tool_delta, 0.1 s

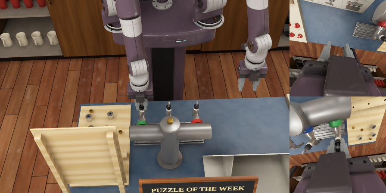R -66 1067 850, 0 100 1, -100 0 0, 19. L 348 1009 883, 0 100 1, -100 0 1, 44. Base. Camera 1326, -4 76 64, 100 5 0

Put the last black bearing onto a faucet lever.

R500500506500500500481 L500500500 B500500500
